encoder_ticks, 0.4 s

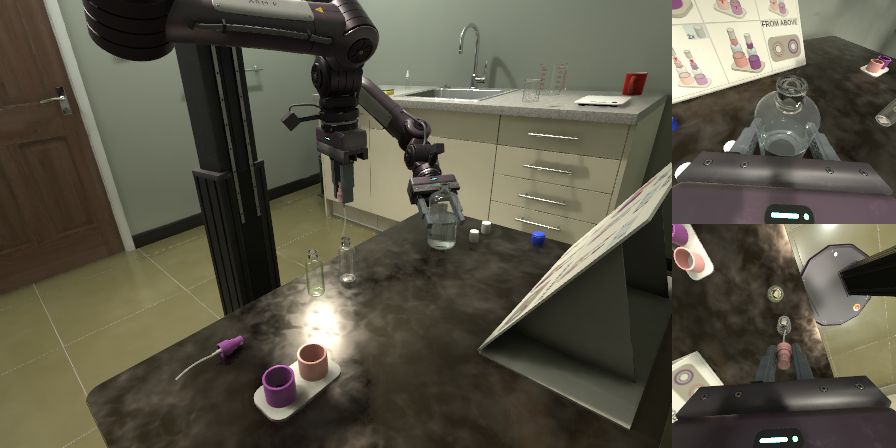R joints 45 34 -77 104 -84 -39 -90, 346 -101 187, 1 0 -100, -89 46 -1, 22. L joints -5 15 -8 64 -40 7 -11, 460 123 66, 60 -65 -47, -73 -68 0, 63. Torso joints 930. Base. Camera 743 -646 436, -55 72 -42, 81 59 -6
2564,2435,1169,3226,1095,1607,1029,22,1987,2217,1957,2772,1596,2126,1927,63,930,0,0,2048

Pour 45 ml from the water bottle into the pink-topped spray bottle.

2592,2440,1146,3242,1095,1626,1050,12,1974,2220,1964,2803,1594,2111,1938,53,930,0,0,2048
